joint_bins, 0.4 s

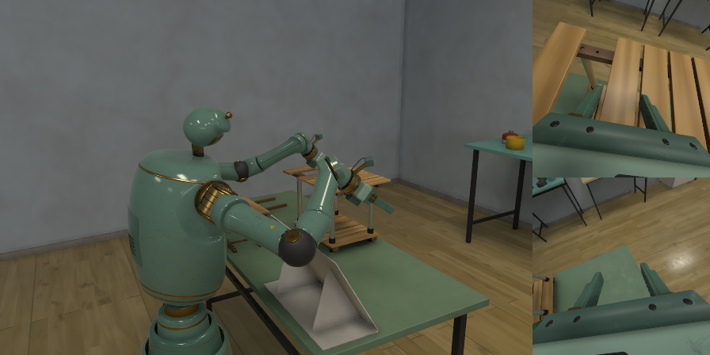R joints 67 75 -30 124 84 -100 -99, 551 -409 365, 78 -17 -60, -21 -98 1, 66. L joints 83 24 -45 76 62 -96 -117, 754 214 303, 73 2 -69, 2 -100 0, 66. Torso joints 239. Base. Camera -276 -1424 828, 39 88 -28, 91 -41 -4

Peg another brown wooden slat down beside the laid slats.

128 129 128 129 128 129 128 153 134 128 131 133 137 113 134 152 128 128 128 128
